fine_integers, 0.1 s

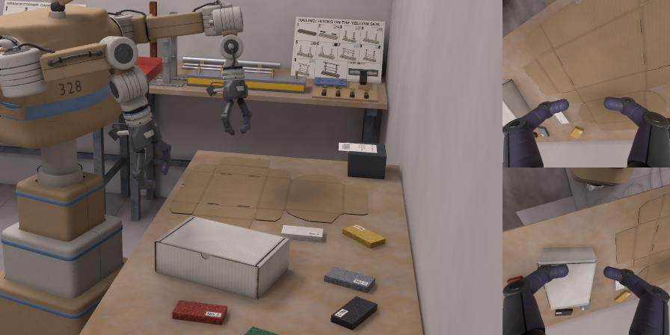R 475 -237 168, 21 18 -96, -3 98 18, 48, tips 0 -33 130, 0 32 131. L 478 167 171, 20 -17 -96, 4 99 -17, 48, tips 0 33 130, 0 -32 130. Base. Camera 1330 -1610 786, -39 86 -34, 90 43 3
47490,-23713,16828,-208,29175,2639,4823,0,-3282,13026,0,3201,13077,47758,16665,17050,366,29241,-2500,4818,0,3275,13044,0,-3203,13046,0,0,0

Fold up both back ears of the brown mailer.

47645,-23392,16795,-213,29191,2584,4849,0,-3343,13098,0,3178,13118,47910,16996,16873,349,29256,-2568,4818,0,3237,13039,0,-3213,13015,957,1825,858
